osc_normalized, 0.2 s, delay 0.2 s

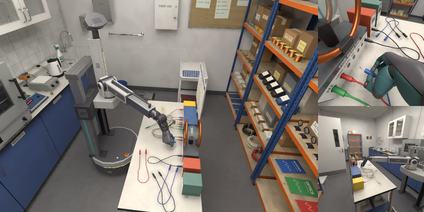R 708 -527 31, 49 24 -84, -5 -95 -30, 0, tips 20 36 104, 19 59 104, 7 32 70, -8 29 64, -17 31 57. Base. Camera 646 -1565 1152, -5 81 -59, 100 6 1

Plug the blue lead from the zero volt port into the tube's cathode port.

[0.072, 0.003, -0.009, -0.001, 0.080, 0.055, 1.00, 0.000, 0.000, 0.000, 0.000, 0.000, 0.000, 0.000, 0.000, 0.000, 0.000, 0.000, 0.000, 0.000, 0.000, 0.000, 0.000, 0.000, 0.000]
